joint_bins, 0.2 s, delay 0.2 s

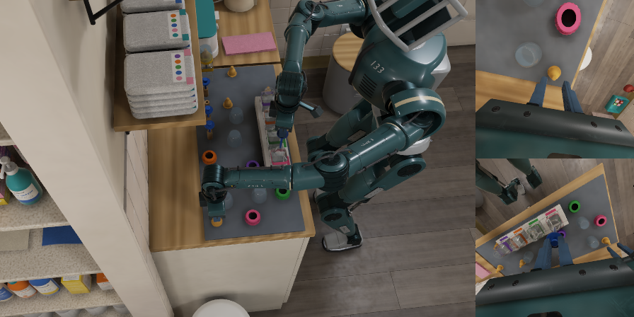R joints 111 -22 -88 51 -71 98 -91, 405 185 1115, -1 0 -100, 25 97 -1, 14. L joints 98 33 -113 44 108 -82 10, 615 356 959, 0 0 -100, -2 100 0, 30. Torso joints 400. Base. Camera 626 984 2290, -6 -52 -85, -100 9 1

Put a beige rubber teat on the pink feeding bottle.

121 131 123 137 124 121 132 20 122 127 129 127 127 132 126 70 128 128 128 128
